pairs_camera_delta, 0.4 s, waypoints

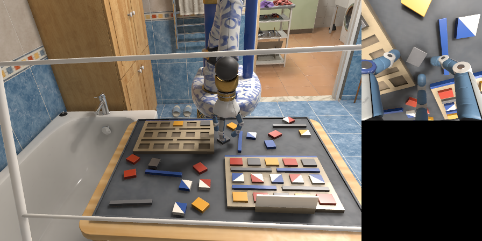R 165 50 940, 8 85 52, 55 40 -73, 54, tips 0 -52 147, 23 13 147, -23 13 146. Base. Camera 593, -8 -85 -52

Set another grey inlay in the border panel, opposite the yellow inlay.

position x=+2 y=+4 z=-1 rotation rx=-0.2 ry=-0.3 rz=-0.3 grip=+1 thumb thumb_x=+0 thumb_y=+1 thumb_z=+0 index index_x=+0 index_y=-1 index_z=+0 middle middle_x=+1 middle_y=+0 middle_z=+0 | base forward=+0 left=+0 turn_left=+0.0
